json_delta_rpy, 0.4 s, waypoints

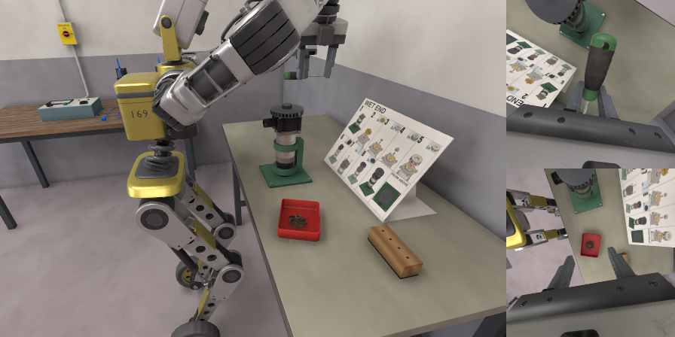R 392 -183 431, 0 16 -99, 100 -1 0, 62. L 503 211 349, -1 -15 -99, -29 95 -14, 26. Base. Camera 118 -868 565, 14 86 -49, 98 -17 -2

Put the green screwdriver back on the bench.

{"right": {"position": {"x": -8.7, "y": -45.7, "z": -9.5}, "rotation": {"roll": -9.3, "pitch": 0.1, "yaw": 0.2}}, "left": {"position": {"x": 17.8, "y": 28.7, "z": -100.3}, "rotation": {"roll": 8.3, "pitch": -0.4, "yaw": -16.2}, "grip": 0.00}}
